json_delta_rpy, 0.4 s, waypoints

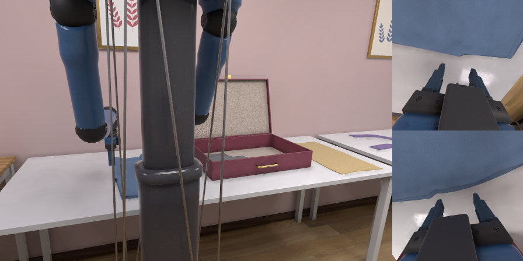R 532 -144 56, -1 6 -100, 99 16 0, 72. L 475 143 110, 0 0 -100, -100 0 0, 60. Base. Camera -766 146 566, 92 -31 -25, -32 -95 2

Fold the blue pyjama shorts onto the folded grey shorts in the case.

{"right": {"position": {"x": -7.0, "y": -3.1, "z": 26.6}, "rotation": {"roll": -0.7, "pitch": -0.2, "yaw": -1.6}, "grip": 0.74}, "left": {"position": {"x": -1.0, "y": -20.5, "z": -9.3}, "rotation": {"roll": -0.1, "pitch": 0.0, "yaw": 0.0}}}
